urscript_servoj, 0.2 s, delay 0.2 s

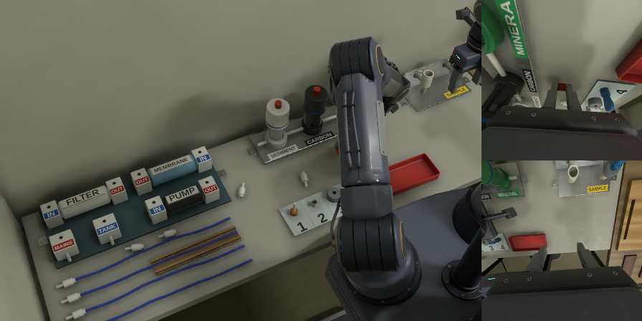R joints -41 12 -50 115 -12 55 -1, 371 -273 223, 0 0 -100, 0 -100 0, 60. L joints -30 70 8 85 -50 69 -15, 435 5 38, 2 47 -88, -100 -4 -4, 17. Torso joints 569. Base. Camera -337 638 1281, 55 -24 -80, -41 -91 0
servoj([-0.7202, 0.2163, -0.8727, 2.0052, -0.2178, 0.9612, -0.0187]) # right
rq_move(115) # right
servoj([-0.5189, 1.2175, 0.1378, 1.4820, -0.8782, 1.1999, -0.2693]) # left
rq_move(216) # left
set_torso([0.569])
set_base([0.000, 0.000, 0.0000])

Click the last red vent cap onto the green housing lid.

servoj([-0.6000, 1.3573, 0.0713, 1.3326, -0.8680, 1.4404, -0.3131]) # left
rq_move(225) # left
set_base([0.000, 0.000, 0.0002])
